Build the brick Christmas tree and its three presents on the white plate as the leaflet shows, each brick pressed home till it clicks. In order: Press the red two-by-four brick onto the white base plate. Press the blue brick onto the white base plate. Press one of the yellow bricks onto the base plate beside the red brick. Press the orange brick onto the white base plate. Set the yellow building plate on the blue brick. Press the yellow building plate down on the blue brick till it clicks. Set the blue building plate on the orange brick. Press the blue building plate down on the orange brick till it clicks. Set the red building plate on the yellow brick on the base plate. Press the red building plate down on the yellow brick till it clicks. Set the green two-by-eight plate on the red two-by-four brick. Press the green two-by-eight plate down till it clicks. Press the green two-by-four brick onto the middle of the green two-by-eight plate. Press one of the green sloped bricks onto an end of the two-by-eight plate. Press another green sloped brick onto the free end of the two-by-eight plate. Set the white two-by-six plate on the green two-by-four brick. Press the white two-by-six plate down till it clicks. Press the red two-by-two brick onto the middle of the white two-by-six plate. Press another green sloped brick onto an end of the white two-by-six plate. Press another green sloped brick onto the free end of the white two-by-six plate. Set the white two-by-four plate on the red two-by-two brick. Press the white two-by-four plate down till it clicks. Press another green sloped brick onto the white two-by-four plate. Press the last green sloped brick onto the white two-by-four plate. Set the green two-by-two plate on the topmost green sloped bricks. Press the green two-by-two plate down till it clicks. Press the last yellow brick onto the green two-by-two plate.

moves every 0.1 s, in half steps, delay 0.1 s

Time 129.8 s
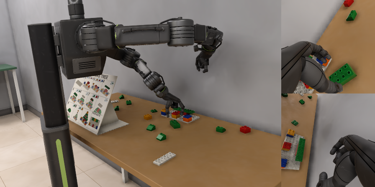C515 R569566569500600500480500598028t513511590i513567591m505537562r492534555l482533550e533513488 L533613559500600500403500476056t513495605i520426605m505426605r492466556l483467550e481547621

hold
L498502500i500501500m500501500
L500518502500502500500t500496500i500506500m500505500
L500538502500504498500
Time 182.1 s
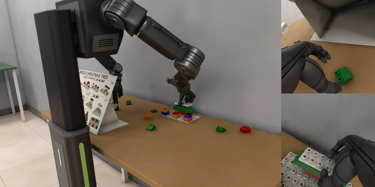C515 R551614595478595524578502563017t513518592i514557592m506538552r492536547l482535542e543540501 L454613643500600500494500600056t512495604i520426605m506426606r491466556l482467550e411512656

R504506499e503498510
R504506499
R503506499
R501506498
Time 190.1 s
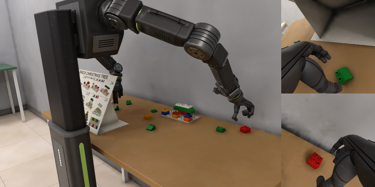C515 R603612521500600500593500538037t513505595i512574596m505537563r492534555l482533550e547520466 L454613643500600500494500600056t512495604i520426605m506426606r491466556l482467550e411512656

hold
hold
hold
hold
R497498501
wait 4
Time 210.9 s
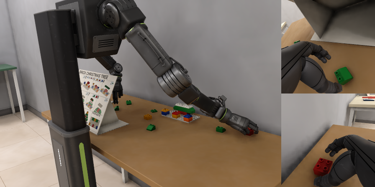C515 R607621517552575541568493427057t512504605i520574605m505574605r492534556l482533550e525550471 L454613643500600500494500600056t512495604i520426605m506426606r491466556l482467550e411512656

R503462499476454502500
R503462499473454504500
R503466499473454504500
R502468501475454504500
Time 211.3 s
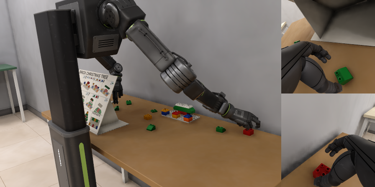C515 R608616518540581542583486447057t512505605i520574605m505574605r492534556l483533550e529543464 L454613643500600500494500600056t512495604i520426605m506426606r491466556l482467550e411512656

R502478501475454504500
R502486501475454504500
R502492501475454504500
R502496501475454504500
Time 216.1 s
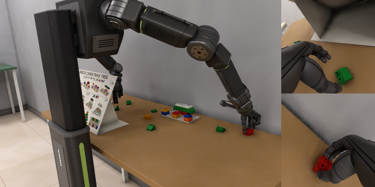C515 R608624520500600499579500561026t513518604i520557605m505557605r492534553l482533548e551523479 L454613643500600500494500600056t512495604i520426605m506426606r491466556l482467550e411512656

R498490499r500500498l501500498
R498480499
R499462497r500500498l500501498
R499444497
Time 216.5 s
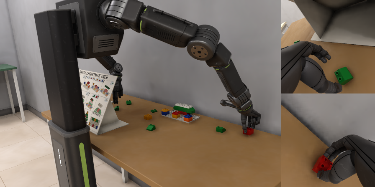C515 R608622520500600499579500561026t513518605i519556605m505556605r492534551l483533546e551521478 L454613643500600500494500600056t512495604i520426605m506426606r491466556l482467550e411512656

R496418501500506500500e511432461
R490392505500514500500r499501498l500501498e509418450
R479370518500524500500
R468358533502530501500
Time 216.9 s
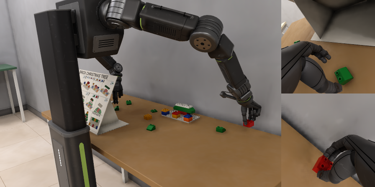C515 R608609520501600499581500558026t513518605i519556605m505556605r492534549l482534544e553509470 L454613643500600500494500600056t512495604i520426605m506426606r491466556l482467550e411512656

R446368560502530501500
R427388583502526501500t502527491r500501499
R411422607e511480517
R402452621499504502500
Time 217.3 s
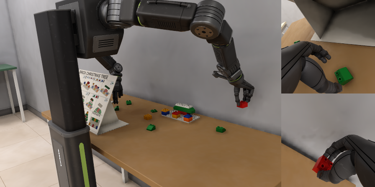C515 R600590530501600500589499545026t512518605i519556605m505556605r491535548l482535543e552502465 L454613643500600500494500600056t512495604i520426605m506426606r491466556l482467550e411512656

R397482630499492502500
R394502633500482500500
R394518633500478500500
R394526631502474501500e520536602
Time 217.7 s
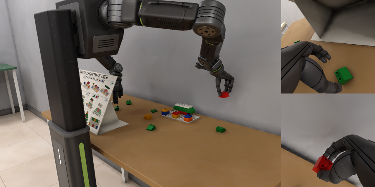C515 R585587550500600500588500548026t512518605i519556605m505556605r492535547l482535543e556505476 L454613643500600500494500600056t512495604i520426605m506426606r491466556l482467550e411512656

R394532631502474501500e515540613
R395536629502476501500e508542621
R395538629502480501500e497548626
R397542628502486501500e488552629
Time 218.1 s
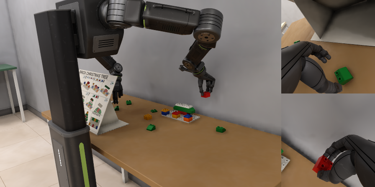C515 R569593570500600500581500559026t512518605i519556605m505556605r492535547l482535543e557511494 L454613643500600500494500600056t512495604i520426605m506426606r491466556l482467550e411512656

R401544625500490500500e476554631
R408548615500492500500e466556624
R427552589e462556599
R447554562503498499500e465548573
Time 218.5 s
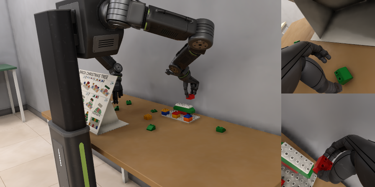C515 R555600590500600499577501564026t512518605i519556605m505556605r492535547l482535543e553520513 L454613643500600500494500600056t512495604i520426605m506426606r491466556l482467550e411512656

R470542532
hold
R495508503
hold
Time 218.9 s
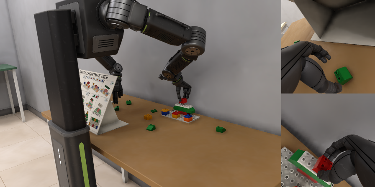C515 R550606596500600500577500564026t512518605i519556605m505556605r492535547l482535543e550524518 L454613643500600500494500600056t512495604i520426605m506426606r491466556l482467550e411512656

hold
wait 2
R501500496
R504500495
hold
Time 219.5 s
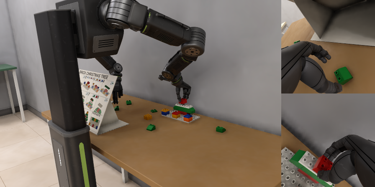C515 R550606596500600500577500564026t512518605i519556605m505556605r492535547l482535543e550524518 L454613643500600500494500600056t512495604i520426605m506426606r491466556l482467550e411512656

hold
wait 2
R500502500499498502500
R501508503
R504510501
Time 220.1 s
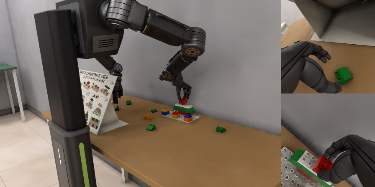C515 R550607596500600500576500564026t512518605i519556605m505556605r492535547l482535543e550524518 L454613643500600500494500600056t512495604i520426605m506426606r491466556l482467550e411512656

R504510499
R505508497
R505506497
R503506499
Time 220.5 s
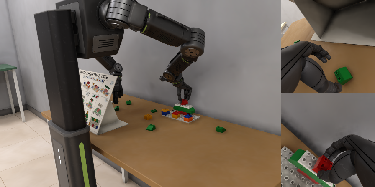C515 R551608596499600500576501565026t512518605i519556605m505556605r492535547l482535543e550525518 L454613643500600500494500600056t512495604i520426605m506426606r491466556l482467550e411512656

R501504498
R499504497
hold
hold
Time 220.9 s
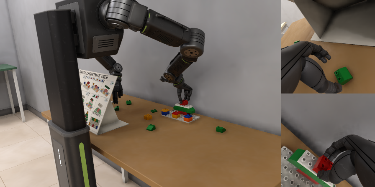C515 R551609596499600500576500565026t512518604i519556605m505556605r492535547l482535543e550525518 L454613643500600500494500600056t512495604i520426605m506426606r491466556l482467550e411512656

R499498497
R499496497
R496494499
R492492499501498498500
R494494498
R499500497
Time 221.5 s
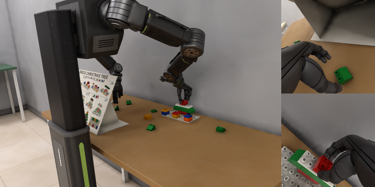C515 R550608597500600500576500565026t512518604i519556605m505556605r492535547l482535543e550525518 L454613643500600500494500600056t512495604i520426605m506426606r491466556l482467550e411512656

R503504497
R505506497
R503506499
R501504498
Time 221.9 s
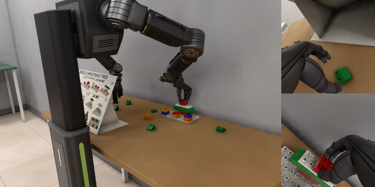C515 R551609596500600500576500565026t512518604i519556605m505556605r492535547l482535543e550525518 L454613643500600500494500600056t512495604i520426605m506426606r491466556l482467550e411512656

hold
hold
R501506498t503532488i498483494m500485494r500501500
R501510498t504534487i498482494m500484493
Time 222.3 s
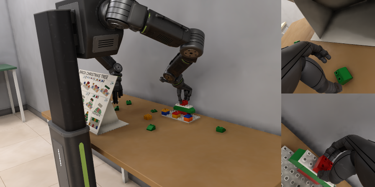C515 R551609597500600500576500565026t512518604i519556605m505556605r492535547l482535543e549526518 L454613643500600500494500600056t512495604i520426605m506426606r491466556l482467550e411512656

R501514498
R499516497
R499518497
R499518497
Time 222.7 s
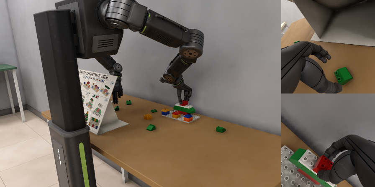C515 R551610597500600500576500565025t513518605i519556605m507556605r492536547l482535543e549526519 L454613643500600500494500600056t512495604i520426605m506426606r491466556l482467550e411512656

hold
hold
hold
R499512497t503527491i499487496m498488496 L503520499t500497500i500503500m500503500
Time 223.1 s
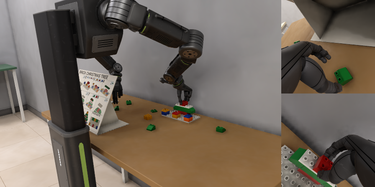C515 R551610597500600500576500565025t512518605i519556605m507556604r492536547l482535543e549526519 L454613643500600500494500600056t512495604i520426605m506426606r491466556l482467550e411512656

R499506497t501510498i500496499m499496499 L504540499t500495500i500505500m500505500
R499502497t500499500i500501500m500501500 L504552499i500505500m500505500
R499496497t500499500i500502500m501501500 L503554499t500495500i500505500m500505500
R499488497t500499500m501502500 L501544498t500496500i500505500m500506500
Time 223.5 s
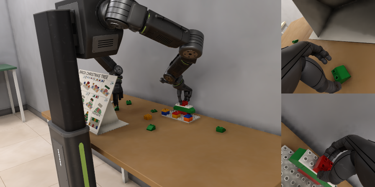C515 R551611597500600500576500565029t512515605i520557605m506557605r492536547l482535543e549527519 L454619643500600500494500600047t512491604i520431605m506431606r491466556l482467550e414517654

R498478495t500499500i500502500m501502500e508484501 L499532496t500496500i500505500m500506500
R498464495t500496500i500506500m500506500r500499501l500500501 L499518496t500496500i500505500m500506500
R500450494t500492500i500511500m499511500r500500503l501498502 Lt500496500i500505500m500506500
R504430482500504500500t500490500i500514500m499514501r500498505l500499504 Lt500496500i500505500m500506500
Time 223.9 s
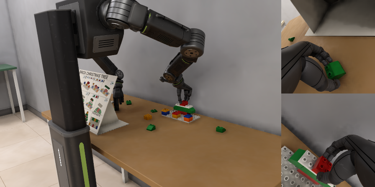C515 R551607597500600500576500566036t512513605i520561605m507561605r492536548l482535543e551524518 L454624643500600500494500600036t512486604i520437605m506438606r491466556l482467550e416520653

R510414463500508500500r500499503l500499503 Lt500496500i500505500m500506500
R519412426500514500500t500497500r500498503e535446429 L499500497t500496500i500505500m500506500
R528418391500518500500r500499503l500500503e533444402 Lt500501500i500505500m500501499
R537438359497524501500e525452376 Lt500495499i500502499m499504498
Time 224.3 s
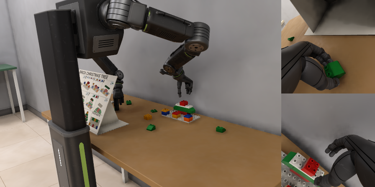C515 R553595590501600500578499562056t512505605i520573605m506573606r492534552l482533547e556516508 L454625643500600500494500600029t513484605i520442605m506443606r491466556l482467550e416520653

R541458341497528501500e515456362 Lt501484497i499505499m499507497r500500498l500500499
R545476331499530502500r500500501l500500501 Lt502474493i499509497m499511496l500500498
R545492329499530502500r500500501 Lt503473492i499511497m500512495r500500497
R545508331499526502500 Lt502474492i499513496m500514495l501500498
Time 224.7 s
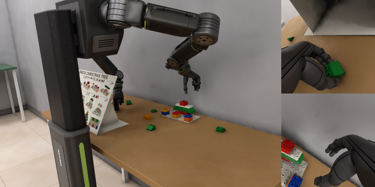C515 R559588567500600500586499550056t512505605i520574605m506573606r492533555l482533549e557510486 L454625643500600500494500600026t513482604i520443605m505443605r491466554l482467548e416521653

R541522341497524501500l501499501 Lr500500498l501500498
R533536372e472488408 Lr500500498
R523544408498512499500 Lr500500498l500500498
R512536447
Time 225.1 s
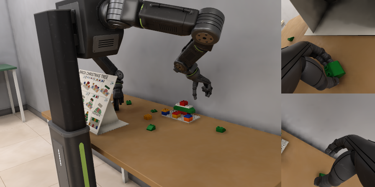C515 R565591544500600500592500540056t512505605i520574605m506573606r492533555l482532550e552508469 L454625643500600500494500600026t512482605i521443605m506444606r492467552l483467546e416521653

Lr500500498l500500498
hold
R499502496500500500500 Lt503474491r500499498l500499498
hold
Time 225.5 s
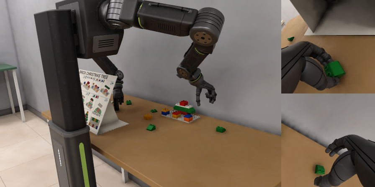C515 R567595539500600499592500538056t512505605i520574605m506573606r492533555l482532550e552509468 L454625643500600500494500600026t512482605i521443605m506444606r492467550l482466544e416521653

R499500497
hold
Lt503474492r500499499l500499500
hold
hold
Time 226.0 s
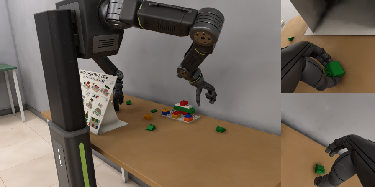C515 R567595539500600499592500538056t512505605i520574605m506573606r492533555l482532550e552509468 L454625643500600500494500600026t513482604i521443605m506444606r492465548l482465543e416521653

R497498501
hold
Lr500499499
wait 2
L500490500
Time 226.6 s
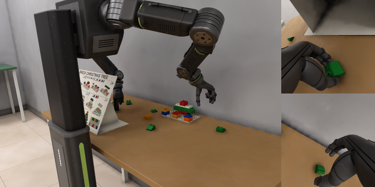C515 R566595539500600499592500538056t512505605i520574605m506573606r492533555l482532550e552509468 L454625643500600500494500600026t513482604i521443605m506444606r492464547l482465543e416521653

L500480500
L498462499
L499444497500498500500e478456514
L503414497500490500500e461438516
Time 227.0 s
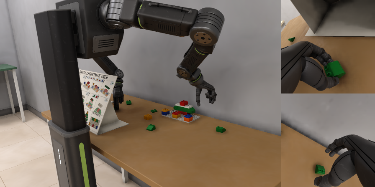C515 R567595539500600499592500538056t512505605i520574605m506573606r492533555l482532550e552509468 L454621643500600500494500600026t513482604i521443605m506444606r492464547l482465543e414517654

L510384495500482500500e444422515
L527360490498468499500e434420509
L546346482498454499500e434424503
L575352471498440499500e451438500
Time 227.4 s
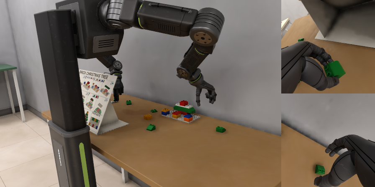C515 R566595539500600499592500538056t512505605i520574605m506573606r492533555l482532550e552509468 L457604643500600501484499599026t513482604i521443605m506444606r492464547l482465543e405505656

L603366459498432499500e474450502
L627394448498424499500e516466508
L643422441498420499500e549474512
L648450436498418499500e582478515
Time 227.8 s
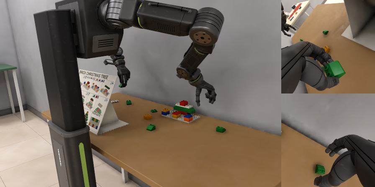C515 R566595539500600499592500538056t512505605i520574605m506573606r492533555l482532550e552509468 L473584637499600501450499586026t513482604i521443605m506444606r492464547l482465543e404498657

L647470434499416497500e597480514
L639484433499418496500e603500508
L631494432497420495500e595528501
L628500429498420493500
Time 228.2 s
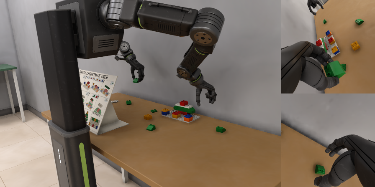C515 R567595539500600499592500538056t512505605i520574605m506573606r492533555l482532550e552509468 L495580628497600502418497557026t513482604i521443605m506444606r492464547l482465543e419497659

L628508429498418493500
L629512430500414494500
R498500499 L631516431501412492500
L632522429501412492500
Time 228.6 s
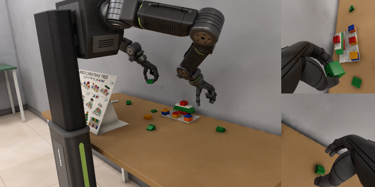C515 R566595539500600499592500538056t512505605i520574605m506573606r492533555l482532550e552509468 L514582617497600501402497518026t513482604i521443605m506444606r492464547l482465543e434511655

L629526425501412492500e636596417
L631534420500412494500e645588395
L631542413501412496500e652580370
L628554408501418496500e645576347
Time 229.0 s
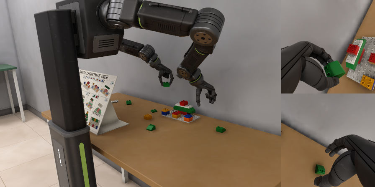C515 R567595539500600499592500538056t512505605i520574605m506573606r492533555l482532550e552509468 L534586606499600500404499472026t513482604i521443605m506444606r492464547l482465543e456524641

L620566408503424497500e633566327
L594576422503444497500e600552342
L562578443503466499500e563546369
L531560466e530534413
